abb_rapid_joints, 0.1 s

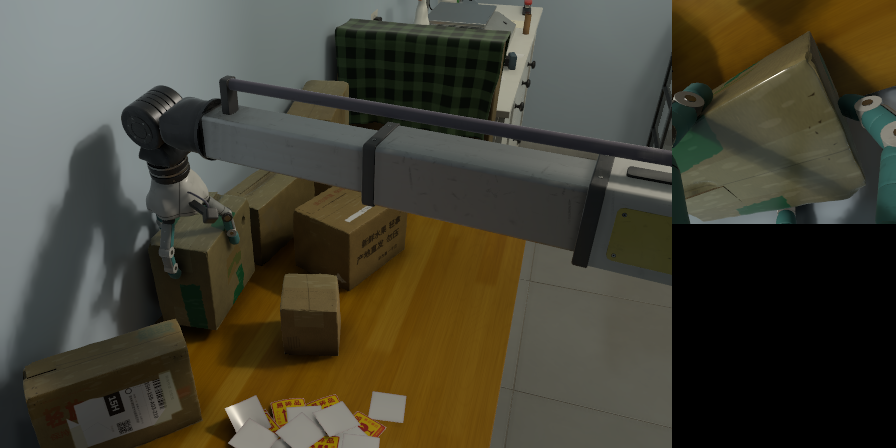R joints 7 222 215 -9 -88 -42, 924 -146 152, 1 -16 -99, 82 57 -8, 114, tips 0 -71 148, 48 30 149, -56 36 147. Torso joints 655. Camera 404 591 724, 29 -80 -52, -94 -33 -1
MoveAbsJ [6.9,222.0,215.0,-9.3,-88.1,-41.7], vmax, fine, tool0;
g_MoveTo 113.8;
Set_thumb [0.0,-71.4,147.6];
Set_index [47.9,29.8,148.6];
Set_middle [-56.3,36.0,147.4];
Set_torso [655.3];

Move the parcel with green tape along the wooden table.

MoveAbsJ [6.7,221.5,214.6,-10.0,-88.1,-41.5], vmax, fine, tool0;
g_MoveTo 98.9;
Set_thumb [0.0,-55.4,150.4];
Set_index [31.0,20.7,147.6];
Set_middle [-33.4,15.6,147.4];
Set_torso [684.2];
